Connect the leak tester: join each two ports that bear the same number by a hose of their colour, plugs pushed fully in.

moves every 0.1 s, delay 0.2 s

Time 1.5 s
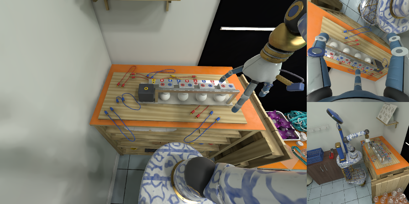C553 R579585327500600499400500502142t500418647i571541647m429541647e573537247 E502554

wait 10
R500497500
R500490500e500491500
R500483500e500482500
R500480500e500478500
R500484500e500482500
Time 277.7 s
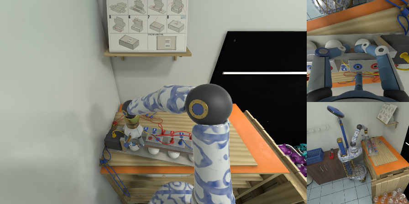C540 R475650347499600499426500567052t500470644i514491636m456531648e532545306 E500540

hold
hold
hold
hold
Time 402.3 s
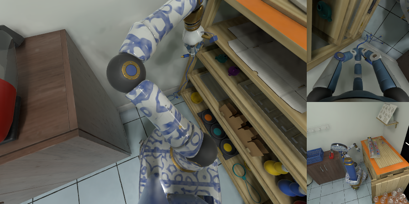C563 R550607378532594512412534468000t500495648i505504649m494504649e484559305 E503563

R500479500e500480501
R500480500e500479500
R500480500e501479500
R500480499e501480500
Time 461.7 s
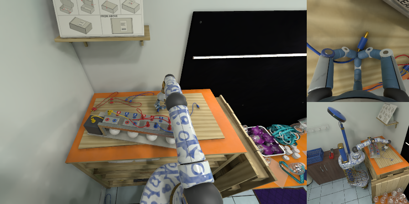C545 R509680412473594479409482538002t500489630i507504630m493504629e526597347 E497546

R500501500t500501500i498499500m502499500
Rt500504498i495497497m505497497
Rt500505498i494496496m507496496
Rt500503499i496497498m504498498
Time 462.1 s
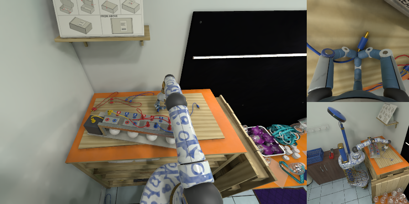C545 R509680412473594479409482538003t500489631i507504631m493504631e526598347 E497546

Rt500501500i498499500m501499500
Rt500502500i498499499
R500497500t500502499m502499499
R500492499i497498498
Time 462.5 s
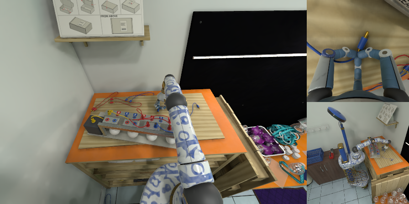C545 R509680412473594479409482538002t500490632i507504631m493504631e526598347 E497546

R500487499t500502499m502498499
R500484500
R500481500m503498498
R501483500t500503499i497498498
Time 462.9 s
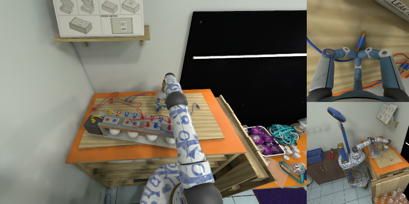C545 R509675412473594479409482538001t500490632i507504631m493504631e526595347 E497546

R500491499
R500498500
Rt500503498i496497497m504497498
hold
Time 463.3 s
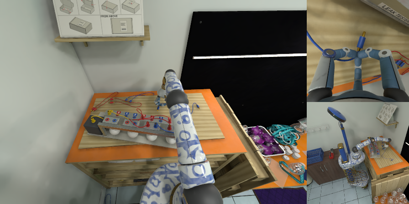C545 R509671412473594479409482538001t500490632i507505632m494504631e526592346 E497546

Rt500504498m504497497
R497497500502502500500i495497497
R491490500506506498500m505497497
R481481499513512497500i495496496
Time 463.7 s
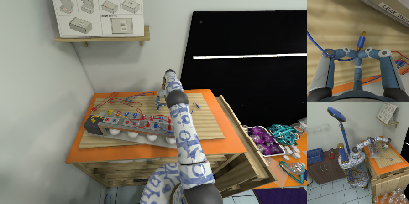C545 R509670412473594481410482539001t500490632i507504632m494504631e525591345 E497546

R469470497522520497500t500505497i494496495m506496496
R460463495527527499500t500506496i493495494m507495495
R455461492526530502500t500507496m508495494
R452463490523530506500e468458443
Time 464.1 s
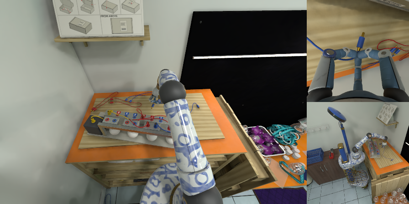C545 R496659413475595516423470556000t500490632i506504632m494504632e514564329 E497546

R449467487518529509500i492494494
R447471484510527512500i492494493
R446475481501524513500
R449473479494522510500
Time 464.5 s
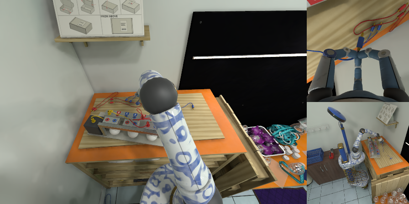C545 R474644408478584550458446572000t500491632i506504632m494504632e501551307 E497546

R460462478488521503500
R474452478485519494500
R488449479483517485500
R496466479481517479500
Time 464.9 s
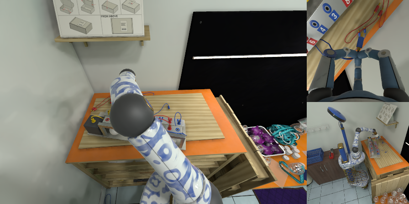C545 R458628398490590543485456589000t500491632i506504632m494504632e486555295 E497546

R499506477480519475500
R499541478482518474500
R499559482486514478500e479561530
R501560487490510485500e485553522
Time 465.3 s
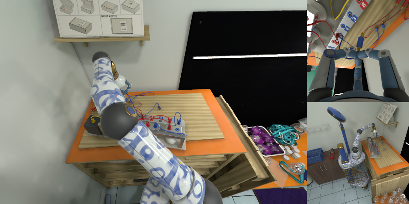C545 R457627387530594516500483599000t500491632i506504632m494504632e476573305 E497546

R502551492494506491500
R502538496497503495500
R501523498
R500512499499500500500
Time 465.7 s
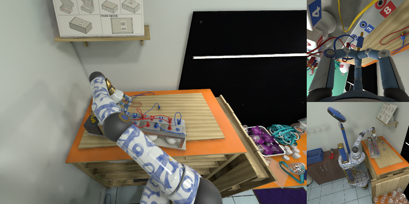C545 R458648383547588503509492599000t500491632i506504632m494504632e471590311 E497546

hold
hold
hold
hold
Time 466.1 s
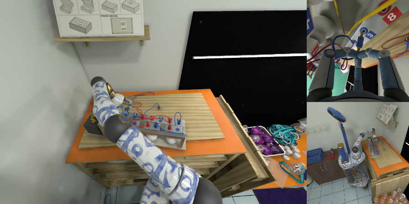C545 R458652382547588502509493599000t500491632i506504632m494504632e470591311 E497546

hold
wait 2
R501503502
R501507503
R502507503
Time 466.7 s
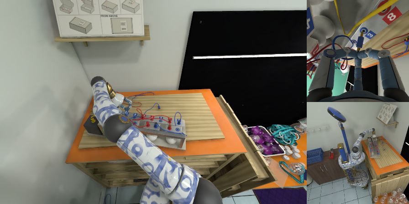C545 R458652383547588503509493599000t500491632i506504632m494504632e470592312 E497546

R502504501
R503503501
R502503501
R500503500500500501500
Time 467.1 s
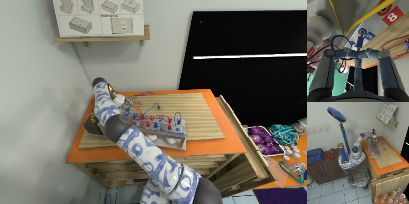C545 R459654384547588502509493599000t500491632i506504632m494504632e470593312 E497546

R497502499
R495500498500500502500
R494500499500500503500
R493500498500500504500
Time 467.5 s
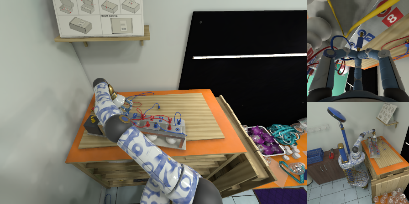C545 R458655384546589502509493599000t500491632i506504632m494504632e470592312 E497546

R492500498500501505500
R491500498500501505500
R491501498500500505500
hold
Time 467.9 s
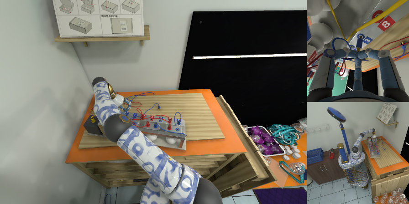C545 R455655383540592502510493599000t500491632i506504632m494504632e471590312 E497546

hold
hold
hold
hold
hold
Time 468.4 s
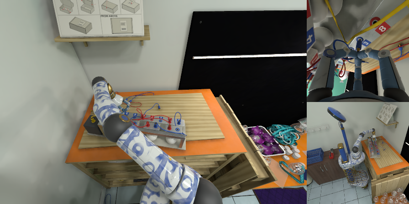C545 R453655382537593502510494599000t500491632i506504632m494504632e471590311 E497546

hold
R500504500
R500508500
R500512500
R501514501
R502513500t500507496
R503515500m508495495
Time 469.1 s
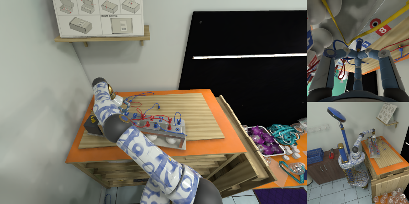C545 R453657383537593502510493599000t500491632i506505631m494504631e470590311 E497546

R502515501
R501513501i492494495
R501514501
hold
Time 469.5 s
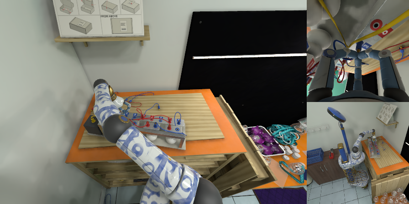C545 R453658383537593503510493599000t500492631i506505630m494504630e470591312 E497546

R501515500
R501516500
hold
R501516501
hold
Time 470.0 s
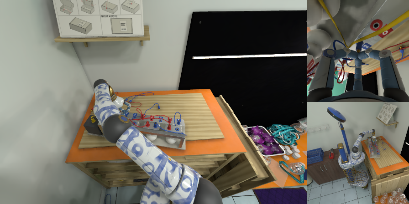C545 R453659383536593503510493599000t500492630i506505630m494504629e469590311 E497546

hold
R500506501
R500509501t500505498i493494496
R501507501t500500499i499497498m501498498
R501504500t500489502i510504502m490505502
R500502500t500481502i518509502m482510503
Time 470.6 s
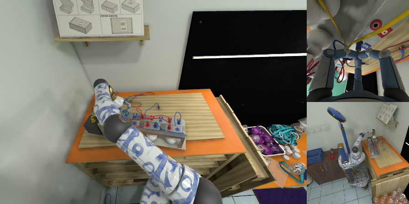C545 R453658383537593502510493599000t500491631i506505630m494504630e470590311 E497546

R500501500t500481503i520510503m481511503
R501499501m489507501
R500496501t500497500i506503500m496503500
R499490501i501501500m499500500
